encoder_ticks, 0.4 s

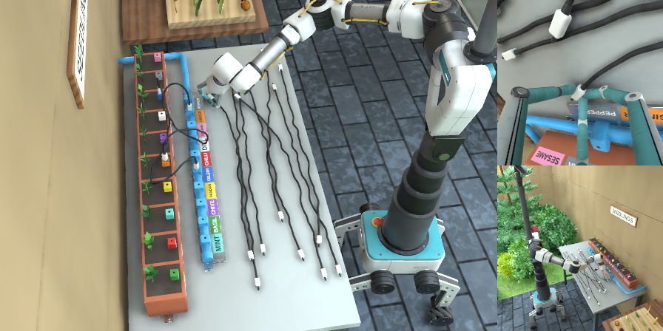R joints 75 33 -95 76 51 -82 0, 737 -330 810, 24 -42 -87, 65 74 -17, 7, tips 0 -13 198, 2 8 196, -4 8 197. Torso joints 360. Base. Camera 602 1166 2294, 0 -62 -78, -100 0 0
2901,2426,967,2910,2627,1115,2049,7,0,-13,198,2,8,196,-4,8,197,360,0,0,2048

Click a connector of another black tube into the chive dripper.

2911,2381,822,2926,2494,1078,1865,44,0,20,183,-27,-17,176,29,-17,176,359,0,0,2048
